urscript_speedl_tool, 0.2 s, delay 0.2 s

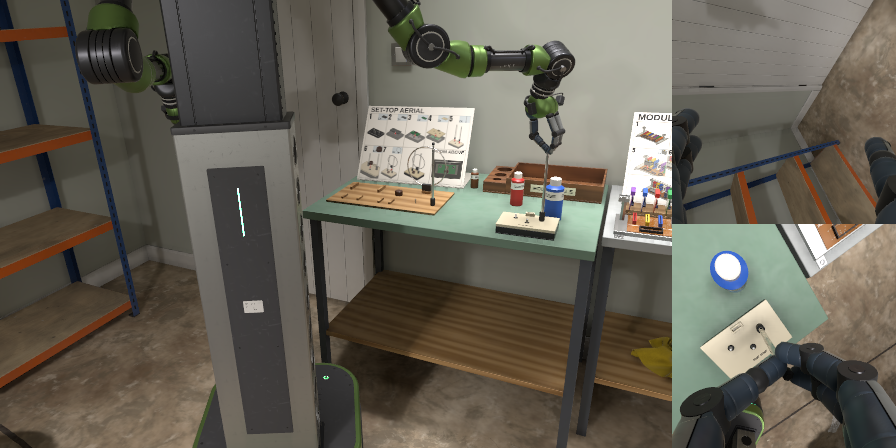R 563 381 1418, 22 96 -17, 52 -26 -82, 0, tips 0 -6 144, 12 2 144, -12 10 147. L -451 286 1575, 1 50 87, 0 87 -50, 126, tips 0 75 145, 12 -74 147, -12 -74 147. Base. Camera 1367, -2 37 93, 100 6 0

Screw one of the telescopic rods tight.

speedl(in_tool([0.002, 0.003, 0.002, -0.13, -0.38, 1.44]), a=5) # right
rq_move(255) # right
set_thumb([0.000, 0.000, 0.000]) # right
set_index([0.000, 0.000, 0.000]) # right
set_middle([0.000, 0.000, 0.000]) # right
speedl(in_tool([0.000, 0.000, 0.000, 0.00, 0.00, 0.00]), a=5) # left
rq_move(0) # left
set_thumb([0.000, 0.000, 0.000]) # left
set_index([0.000, 0.000, 0.000]) # left
set_middle([0.000, 0.000, 0.000]) # left
set_base([0.000, 0.000, 0.00])
